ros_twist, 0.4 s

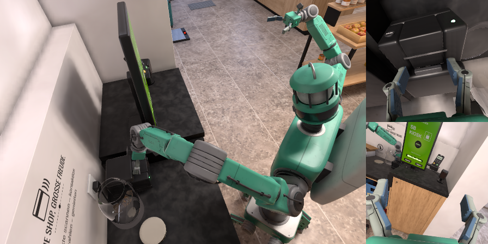R 401 -501 433, 54 84 -7, 84 -53 13, 116. L 625 467 132, 24 29 -93, -77 64 0, 70. Base. Camera 74 706 965, 46 -51 -73, -80 -59 -9

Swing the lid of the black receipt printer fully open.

right_twist: {linear: {x: 0.000, y: 0.000, z: 0.000}, angular: {x: 0.00, y: 0.00, z: 0.00}}
right_gripper: {position: 0.116}
left_twist: {linear: {x: -0.001, y: 0.000, z: 0.001}, angular: {x: -0.01, y: 0.00, z: 0.00}}
left_gripper: {position: 0.043}
cmd_vel: {linear: {x: 0.000, y: 0.000}, angular: {z: 0.000}}
